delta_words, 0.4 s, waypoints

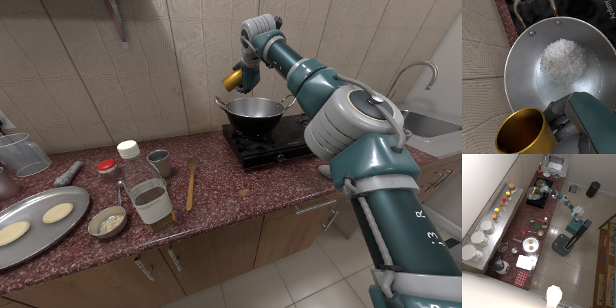R 36 103 677, -51 23 83, 54 84 10, 50, tips 16 12 124, 20 76 126, 3 77 126, -13 75 122, -28 67 109. Base. Head 2 35. Camera 1295, 0 58 82, 100 0 0

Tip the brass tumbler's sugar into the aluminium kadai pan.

R left 22 up 3 near 37 tipaway 3 ccw 1 tipright 18 close 15t502540489i500475493m502485496r501495499l500500500 B500500500
